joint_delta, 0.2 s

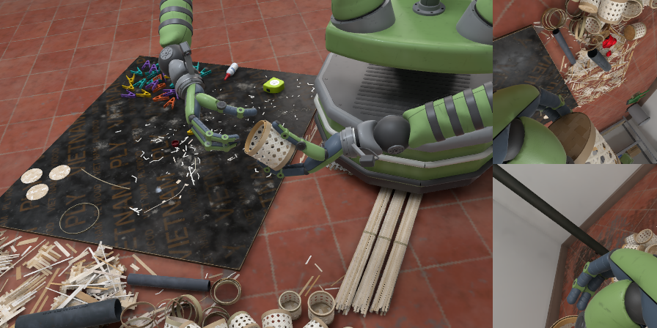R joints 70 57 58 100 28 28 -25, 659 -301 518, 6 98 -19, 97 -10 -20, 64, tips 15 -1 145, 23 78 144, 6 78 144. L joints 15 83 45 94 108 13 -20, 647 -243 470, 23 -89 40, -15 37 92, 86, tips 16 9 146, 23 -91 144, 6 -91 144. Torso joints 15. Camera 1305 39 1101, -64 -34 -69, -37 92 -11

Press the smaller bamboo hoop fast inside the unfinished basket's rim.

R455466465455442559489495t500504500i500499500m500499500 L500500500500500500500485t502462504i498530495m500518497
